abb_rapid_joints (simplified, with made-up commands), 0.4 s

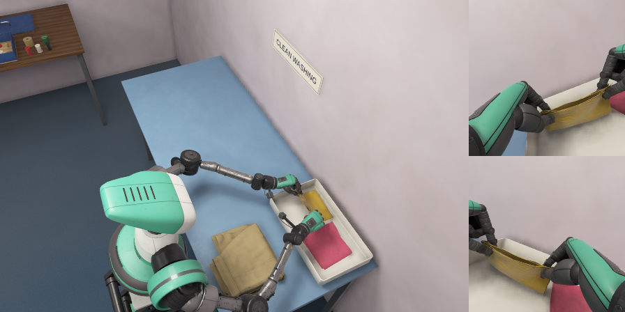R joints 60 28 -55 76 11 -24 64, 743 -70 881, 53 40 -75, 82 0 57, 0, tips 12 42 125, 17 54 126, 6 45 63, -10 43 56, -22 42 51. L joints 76 32 -80 74 0 -23 95, 745 61 881, 52 -41 -75, -82 0 -57, 0, tips 15 -39 125, 16 -53 126, 6 -45 63, -10 -43 56, -22 -42 51. Torso joints 206. Base. Camera 24 -652 2320, 29 57 -77, 90 -43 2
T_ROB_R: MoveAbsJ [60.4,27.7,-54.9,75.6,11.1,-24.2,64.1], v10, fine, tool0;
T_ROB_R: g_MoveTo 0.0;
T_ROB_R: Set_thumb [12.4,41.6,125.5];
T_ROB_R: Set_index [16.6,54.2,126.4];
T_ROB_R: Set_middle [6.4,44.9,62.7];
T_ROB_R: Set_ring [-9.9,43.1,55.8];
T_ROB_R: Set_little [-21.6,41.6,50.9];
T_ROB_L: MoveAbsJ [75.8,31.8,-79.6,74.3,0.5,-22.7,95.0], v10, fine, tool0;
T_ROB_L: g_MoveTo 0.0;
T_ROB_L: Set_thumb [15.2,-38.9,125.0];
T_ROB_L: Set_index [16.4,-52.7,125.9];
T_ROB_L: Set_middle [6.3,-44.8,63.1];
T_ROB_L: Set_ring [-10.4,-43.1,55.7];
T_ROB_L: Set_little [-22.0,-42.0,51.1];
Set_torso [205.7];
Set_base [0.0,0.0,0.0];

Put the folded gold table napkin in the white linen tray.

T_ROB_R: MoveAbsJ [59.8,28.7,-55.3,77.4,12.3,-25.7,64.1], v30, fine, tool0;
T_ROB_R: g_MoveTo 0.2;
T_ROB_R: Set_thumb [19.4,80.9,105.7];
T_ROB_R: Set_index [24.6,15.4,103.3];
T_ROB_R: Set_middle [6.4,44.1,63.3];
T_ROB_R: Set_ring [-10.0,43.3,55.6];
T_ROB_R: Set_little [-21.0,41.0,51.4];
T_ROB_L: MoveAbsJ [77.0,33.0,-82.4,76.1,0.8,-23.6,97.6], v30, fine, tool0;
T_ROB_L: g_MoveTo 0.5;
T_ROB_L: Set_thumb [20.0,-75.7,105.3];
T_ROB_L: Set_index [24.2,-16.7,105.1];
T_ROB_L: Set_middle [6.3,-44.8,63.0];
T_ROB_L: Set_ring [-10.6,-43.4,55.4];
T_ROB_L: Set_little [-21.6,-42.0,51.1];
